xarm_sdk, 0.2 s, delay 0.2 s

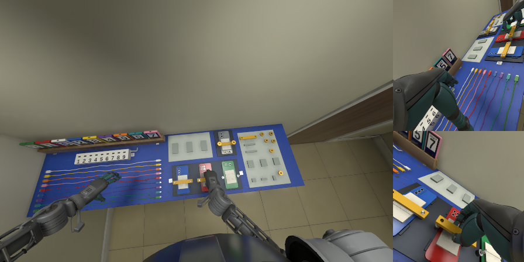R 222 -73 49, -2 3 -100, 100 -4 -2, 16, tips 15 32 124, 24 62 125, 7 62 125, -10 42 56. L 252 414 155, 0 0 -100, -82 57 0, 96, tips 15 12 123, 21 -106 124, 4 -106 125, -13 -107 122. Base. Head -9 69. Camera 215 -8 864, 36 -5 -93, -15 -99 0
right.set_servo_cartesian([221.5, -73.2, 49.2, -178.6, -1.8, 87.8])
right.set_gripper_position(138)
right.move_thumb(14.8, 31.6, 124.3)
right.move_index(23.8, 62.1, 125.5)
right.move_middle(6.8, 62.3, 125.0)
right.move_ring(-9.8, 42.4, 55.6)
left.set_servo_cartesian([252.1, 414.3, 155.4, 179.9, -0.3, -124.6])
left.set_gripper_position(850)
left.move_thumb(15.0, 12.0, 123.1)
left.move_index(21.1, -105.7, 124.2)
left.move_middle(4.0, -106.2, 125.3)
left.move_ring(-12.5, -106.9, 121.5)
base.move(0.0, 0.0, 0.0)
head.move(-8.6, 68.7)

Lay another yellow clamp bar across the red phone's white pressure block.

right.set_servo_cartesian([221.1, -73.1, 36.6, -178.6, -1.8, 87.8])
right.set_gripper_position(7)
right.move_thumb(15.9, 41.0, 121.8)
right.move_index(22.8, 56.4, 123.7)
right.move_middle(6.4, 57.7, 123.1)
right.move_ring(-9.8, 42.0, 56.3)
left.set_servo_cartesian([252.1, 414.2, 155.4, 179.9, -0.3, -124.6])
base.move(-0.1, 0.0, 0.0)
head.move(-8.8, 68.7)
